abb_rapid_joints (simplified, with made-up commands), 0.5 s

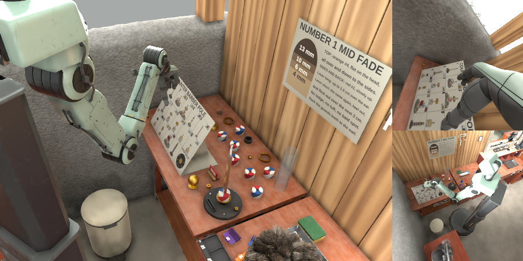R joints -8 19 117 1 -97 -21, 632 88 1074, 9 -19 -98, 91 42 0, 109, tips 21 -9 149, 29 125 149, 8 114 149, -13 48 80. Torso joints 744. Base. Camera -323 -575 1836, 68 37 -64, 51 -86 5
MoveAbsJ [-8.3,18.6,116.9,0.7,-96.8,-20.6], v10, fine, tool0;
g_MoveTo 109.1;
Set_thumb [21.1,-8.7,148.7];
Set_index [29.3,124.6,149.4];
Set_middle [7.9,114.3,149.4];
Set_ring [-13.2,48.1,79.8];
Set_torso [744.4];
Set_base [0.0,0.0,0.0];

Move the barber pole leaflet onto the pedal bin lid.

MoveAbsJ [-8.2,20.0,115.4,-0.2,-98.1,-18.3], v20, fine, tool0;
g_MoveTo 100.8;
Set_thumb [19.7,-2.2,148.7];
Set_index [30.3,117.0,150.2];
Set_middle [7.8,114.0,150.1];
Set_ring [-13.1,48.1,79.9];
